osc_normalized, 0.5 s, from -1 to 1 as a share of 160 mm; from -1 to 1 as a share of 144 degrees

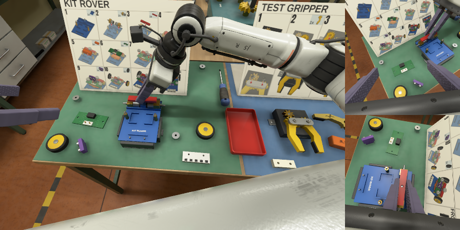R 483 17 86, 14 49 -86, 96 -27 0, 17. L 421 250 193, 52 -43 -74, -64 -77 0, 128. Base. Head -11 56. Camera 140 -14 471, 55 -11 -83, -20 -98 0

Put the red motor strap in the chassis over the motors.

[-0.001, -0.003, -0.032, 0.000, 0.000, 0.000, 1.00, 0.000, 0.000, 0.000, 0.000, 0.000, 0.000, -1.00, 0.000, 0.000, 0.000, 0.000, 0.000]
